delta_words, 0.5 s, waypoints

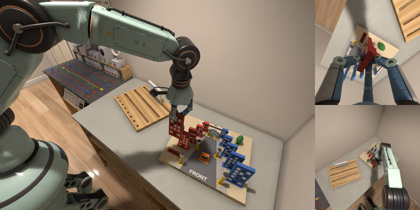R 69 413 393, 0 100 2, 52 -2 86, 8, tips 0 -18 146, 6 7 142, -6 7 142. Base. Camera 683, -2 67 74, 100 3 0

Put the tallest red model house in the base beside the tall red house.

R right 6 down 88 near 17 tipaway 0 close 8t500513494i494494496m507493495 B500500500
